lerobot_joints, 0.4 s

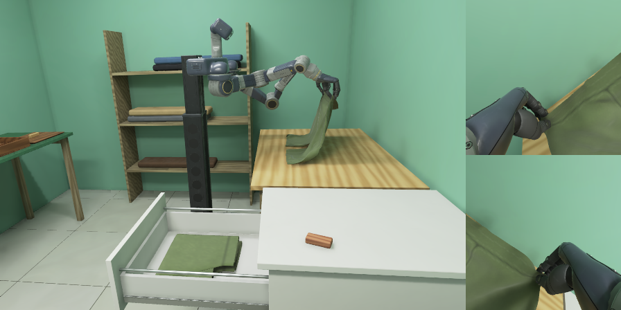R joints -48 94 75 84 -57 -65 -45, 654 -138 530, 28 2 -96, 96 7 28, 0, tips 15 37 125, 21 52 126, 2 47 125, -13 47 122, -27 49 110. L joints 13 64 -24 82 17 -91 14, 657 169 519, 23 -1 -97, -97 4 -23, 0, tips 15 -38 124, 21 -49 125, 6 -51 126, -13 -47 122, -28 -49 109. Torso joints 585. Base. Camera 350 -1801 747, -13 94 -30, 99 12 -4
{"right_j1.pos": -48.0, "right_j2.pos": 93.9, "right_j3.pos": 75.0, "right_j4.pos": 84.4, "right_j5.pos": -56.6, "right_j6.pos": -65.1, "right_j7.pos": -44.6, "right_grip.pos": 0, "right_thumb_x.pos": 15.4, "right_thumb_y.pos": 37.4, "right_thumb_z.pos": 124.5, "right_index_x.pos": 21.1, "right_index_y.pos": 51.9, "right_index_z.pos": 126.1, "right_middle_x.pos": 2.2, "right_middle_y.pos": 47.0, "right_middle_z.pos": 125.5, "right_ring_x.pos": -12.5, "right_ring_y.pos": 47.0, "right_ring_z.pos": 122.0, "right_little_x.pos": -27.4, "right_little_y.pos": 48.8, "right_little_z.pos": 109.6, "left_j1.pos": 13.0, "left_j2.pos": 64.4, "left_j3.pos": -24.1, "left_j4.pos": 82.2, "left_j5.pos": 16.7, "left_j6.pos": -91.2, "left_j7.pos": 14.4, "left_grip.pos": 0, "left_thumb_x.pos": 15.0, "left_thumb_y.pos": -38.0, "left_thumb_z.pos": 124.4, "left_index_x.pos": 20.8, "left_index_y.pos": -49.0, "left_index_z.pos": 125.2, "left_middle_x.pos": 5.7, "left_middle_y.pos": -51.1, "left_middle_z.pos": 125.7, "left_ring_x.pos": -12.5, "left_ring_y.pos": -47.2, "left_ring_z.pos": 121.5, "left_little_x.pos": -27.6, "left_little_y.pos": -48.7, "left_little_z.pos": 109.2, "t1.pos": 584.6, "forward.pos": 0.0, "left.pos": 0.0, "turn_left.pos": 0.0}

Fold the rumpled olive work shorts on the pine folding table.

{"right_j1.pos": -46.4, "right_j2.pos": 96.0, "right_j3.pos": 73.0, "right_j4.pos": 81.3, "right_j5.pos": -52.6, "right_j6.pos": -64.3, "right_j7.pos": -46.4, "right_grip.pos": 0, "right_thumb_x.pos": 18.9, "right_thumb_y.pos": 69.7, "right_thumb_z.pos": 108.7, "right_index_x.pos": 19.1, "right_index_y.pos": 31.5, "right_index_z.pos": 117.0, "right_middle_x.pos": 4.7, "right_middle_y.pos": 39.3, "right_middle_z.pos": 120.9, "right_ring_x.pos": -12.5, "right_ring_y.pos": 47.5, "right_ring_z.pos": 122.0, "right_little_x.pos": -27.1, "right_little_y.pos": 49.5, "right_little_z.pos": 109.5, "left_j1.pos": 12.9, "left_j2.pos": 67.9, "left_j3.pos": -23.2, "left_j4.pos": 81.8, "left_j5.pos": 15.4, "left_j6.pos": -92.2, "left_j7.pos": 15.5, "left_grip.pos": 0, "left_thumb_x.pos": 18.6, "left_thumb_y.pos": -69.2, "left_thumb_z.pos": 109.6, "left_index_x.pos": 19.1, "left_index_y.pos": -31.6, "left_index_z.pos": 117.0, "left_middle_x.pos": 5.2, "left_middle_y.pos": -41.1, "left_middle_z.pos": 120.3, "left_ring_x.pos": -12.5, "left_ring_y.pos": -47.1, "left_ring_z.pos": 121.5, "left_little_x.pos": -27.7, "left_little_y.pos": -49.0, "left_little_z.pos": 109.2, "t1.pos": 584.6, "forward.pos": 0.0, "left.pos": 0.0, "turn_left.pos": 0.0}
